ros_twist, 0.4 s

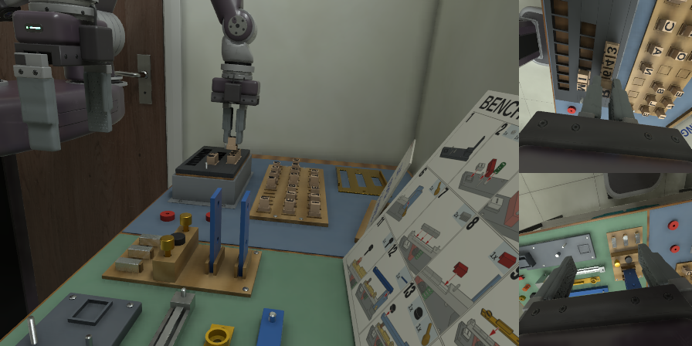R 280 -226 199, 0 0 -100, -1 100 0, 94. L 388 157 121, -2 -5 -100, 100 1 -3, 16. Base. Camera 551 -617 292, -12 95 -30, 99 15 5

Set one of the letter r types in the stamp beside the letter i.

right_twist: {linear: {x: -0.001, y: 0.001, z: 0.000}, angular: {x: 0.00, y: 0.00, z: 0.00}}
right_gripper: {position: 0.094}
left_twist: {linear: {x: -0.083, y: 0.024, z: -0.053}, angular: {x: -0.03, y: 0.03, z: 0.00}}
left_gripper: {position: 0.000}
cmd_vel: {linear: {x: 0.000, y: 0.000}, angular: {z: 0.000}}
